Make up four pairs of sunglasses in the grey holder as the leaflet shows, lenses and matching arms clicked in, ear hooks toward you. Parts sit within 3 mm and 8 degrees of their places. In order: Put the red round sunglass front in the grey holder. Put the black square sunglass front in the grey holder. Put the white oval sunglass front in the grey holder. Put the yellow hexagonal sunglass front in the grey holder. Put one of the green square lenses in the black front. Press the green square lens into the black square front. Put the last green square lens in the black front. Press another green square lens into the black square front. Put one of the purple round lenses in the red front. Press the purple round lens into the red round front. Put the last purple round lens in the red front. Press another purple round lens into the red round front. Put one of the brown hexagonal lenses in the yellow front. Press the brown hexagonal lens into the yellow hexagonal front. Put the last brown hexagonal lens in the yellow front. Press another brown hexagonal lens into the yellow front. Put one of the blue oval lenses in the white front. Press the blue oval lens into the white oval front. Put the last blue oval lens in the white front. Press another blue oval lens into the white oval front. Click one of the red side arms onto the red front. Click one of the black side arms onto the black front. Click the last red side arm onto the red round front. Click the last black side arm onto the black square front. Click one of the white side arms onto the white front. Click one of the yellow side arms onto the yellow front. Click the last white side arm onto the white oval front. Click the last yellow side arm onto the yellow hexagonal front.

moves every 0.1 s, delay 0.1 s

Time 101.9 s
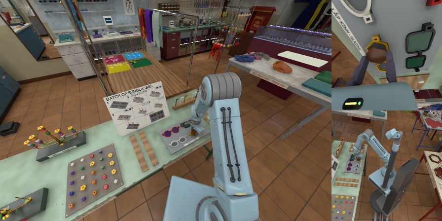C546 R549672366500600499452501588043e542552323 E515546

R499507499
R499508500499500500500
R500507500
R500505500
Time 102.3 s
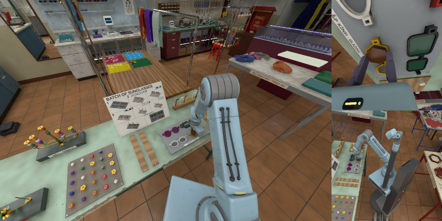C546 R549675366500600498452501588043e541554325 E515546

R500502500
R500501500
hold
hold
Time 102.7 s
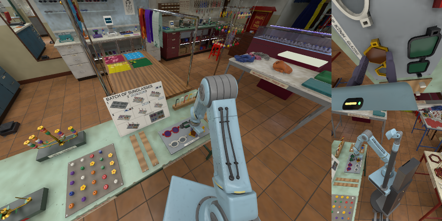C546 R549676366500600499452501588043e541554325 E515546

R500500500500500500510
R500500500500500500504
hold
hold
hold
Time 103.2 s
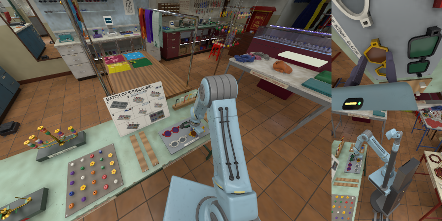C546 R549676366500600499452501588047e541554325 E515546

R500497499
R501495497
R505495492501500500500
R508497488501500500493
R507500488501500500500
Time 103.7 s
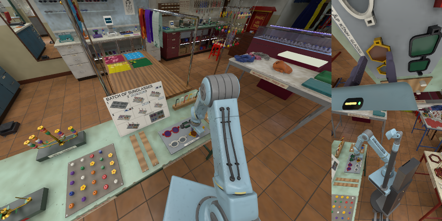C546 R551674363500600499452501588047e543552323 E515546

R505504491
R503507495
R501507498
R500504500
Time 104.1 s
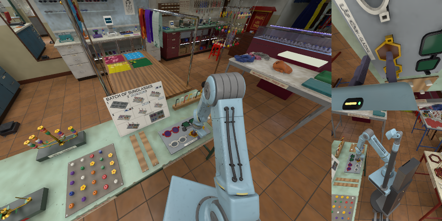C546 R552676360500600500452500588040e545552324 E515546

hold
hold
R500506500
R500509500
R500512500
